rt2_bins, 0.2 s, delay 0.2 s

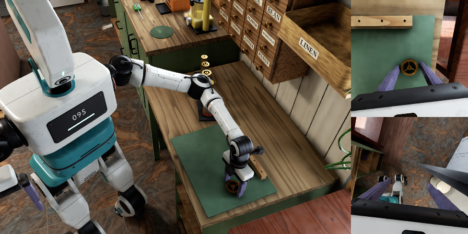R 300 -310 396, -1 0 -100, -22 -97 0, 128. L 538 358 26, 0 1 -100, 96 -29 0, 73. Base. Camera 852 -265 1128, -49 48 -72, 71 70 -2

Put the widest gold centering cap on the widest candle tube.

0 128 128 128 128 128 128 0 128 128 130 128 128 128 152 128 128 128
